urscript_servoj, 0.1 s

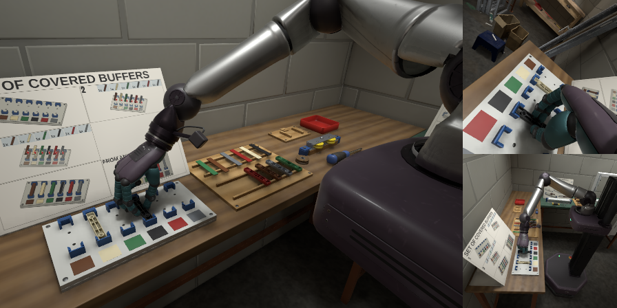R joints 15 78 56 93 -42 27 -57, 464 295 24, 2 0 -100, -15 99 0, 10, tips 15 34 124, 24 59 125, 7 59 125, -10 43 56, -22 42 51. Torso joints 749. Base. Camera -33 405 398, 74 -50 -45, -53 -85 6
servoj([0.2686, 1.3687, 0.9830, 1.6196, -0.7303, 0.4724, -0.9915])
rq_move(228)
set_thumb([0.015, 0.034, 0.124])
set_index([0.024, 0.059, 0.125])
set_middle([0.007, 0.059, 0.125])
set_ring([-0.010, 0.043, 0.056])
set_little([-0.022, 0.042, 0.051])
set_torso([0.749])
set_base([0.000, 0.000, 0.0000])

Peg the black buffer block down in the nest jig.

servoj([0.2680, 1.3917, 0.9883, 1.5955, -0.7233, 0.4954, -1.0053])
rq_move(255)
set_thumb([0.016, 0.049, 0.119])
set_index([0.023, 0.052, 0.123])
set_middle([0.006, 0.051, 0.122])
set_ring([-0.011, 0.042, 0.056])
set_little([-0.021, 0.042, 0.051])
set_base([0.000, 0.000, 0.0003])
